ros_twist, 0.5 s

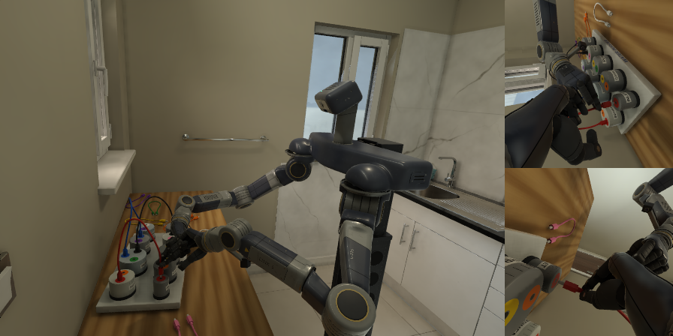R 621 3 971, 73 55 -42, -60 80 -1, 0, tips 16 41 126, 17 54 126, 7 45 63, -10 43 56, -22 42 51. L 571 76 1013, 76 -6 -64, 7 100 0, 15, tips 17 -26 106, 17 -68 107, 6 -43 74, -10 -41 66, -22 -39 59. Base. Camera 574 827 1504, -26 -93 -26, -97 25 6

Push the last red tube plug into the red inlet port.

right_twist: {linear: {x: -0.001, y: 0.000, z: -0.002}, angular: {x: 0.00, y: 0.00, z: 0.00}}
right_gripper: {position: 0.000}
right_thumb: {thumb_x: 0.000, thumb_y: 0.000, thumb_z: 0.000}
right_index: {index_x: 0.000, index_y: 0.000, index_z: 0.000}
right_middle: {middle_x: 0.000, middle_y: 0.000, middle_z: 0.000}
right_ring: {ring_x: 0.000, ring_y: 0.000, ring_z: 0.000}
right_little: {little_x: 0.000, little_y: 0.000, little_z: 0.000}
left_twist: {linear: {x: 0.000, y: 0.000, z: 0.000}, angular: {x: 0.00, y: 0.00, z: 0.00}}
left_gripper: {position: 0.015}
left_thumb: {thumb_x: 0.000, thumb_y: 0.000, thumb_z: 0.000}
left_index: {index_x: 0.000, index_y: 0.000, index_z: 0.000}
left_middle: {middle_x: 0.000, middle_y: 0.000, middle_z: 0.000}
left_ring: {ring_x: 0.000, ring_y: 0.000, ring_z: 0.000}
left_little: {little_x: 0.000, little_y: 0.000, little_z: 0.000}
cmd_vel: {linear: {x: 0.000, y: 0.000}, angular: {z: 0.000}}
